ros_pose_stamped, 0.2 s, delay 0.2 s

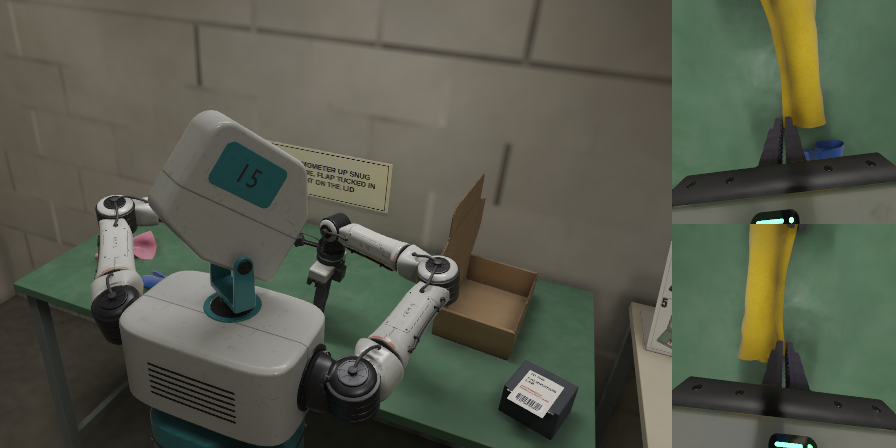R 471 -3 22, 0 14 -99, 100 -3 0, 6. L 470 204 21, 0 -2 -100, -100 3 0, 6. Camera -617 -439 901, 83 31 -47, 37 -93 5
right_pose: {position: {x: 0.4715, y: -0.0030, z: 0.0224}, orientation: {x: -0.718, y: -0.693, z: -0.049, w: 0.047}}
right_gripper: {position: 0.0058}
left_pose: {position: {x: 0.4701, y: 0.2037, z: 0.0212}, orientation: {x: 0.696, y: -0.718, z: 0.005, w: 0.007}}
left_gripper: {position: 0.0059}

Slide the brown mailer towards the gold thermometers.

right_pose: {position: {x: 0.4778, y: -0.0029, z: 0.0265}, orientation: {x: -0.718, y: -0.693, z: -0.049, w: 0.047}}
right_gripper: {position: 0.0248}
left_pose: {position: {x: 0.4775, y: 0.2035, z: 0.0250}, orientation: {x: 0.696, y: -0.718, z: 0.008, w: 0.004}}
left_gripper: {position: 0.0249}
